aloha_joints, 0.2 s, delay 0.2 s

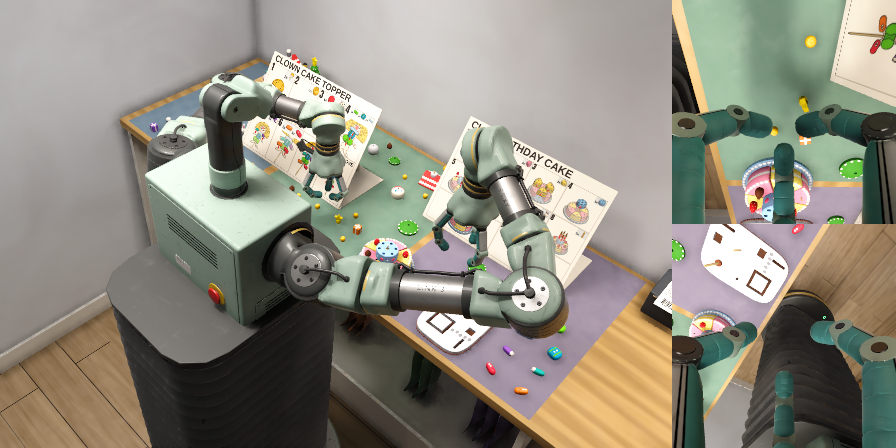R joints 130 68 -98 124 -110 133 8, 331 -329 1111, 0 0 -100, -100 -5 0, 53, tips 0 -35 147, 30 17 147, -30 18 146. L joints 79 37 -83 116 -136 115 73, 437 144 884, 1 -1 -100, 84 54 1, 22, tips 0 19 132, 16 -10 132, -16 -9 132. Torso joints 332. Base. Camera -523 -760 2018, 54 49 -68, 70 -71 4
[1.385, 0.644, -1.440, 2.031, -2.381, 2.013, 1.273, 0.16, 0.000, 0.019, 0.132, 0.016, -0.010, 0.132, -0.016, -0.009, 0.132, 2.276, 1.183, -1.707, 2.171, -1.912, 2.322, 0.135, 0.38, 0.000, -0.035, 0.147, 0.030, 0.017, 0.147, -0.030, 0.018, 0.146, 0.332, 0.000, 0.000, 0.000]

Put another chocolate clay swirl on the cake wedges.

[1.399, 0.863, -1.492, 1.885, -2.360, 2.013, 1.140, 0.16, 0.000, 0.019, 0.132, 0.017, -0.010, 0.132, -0.016, -0.009, 0.132, 2.276, 1.182, -1.707, 2.170, -1.913, 2.322, 0.135, 0.37, 0.000, -0.035, 0.147, 0.030, 0.017, 0.147, -0.030, 0.018, 0.146, 0.332, 0.000, 0.000, 0.000]
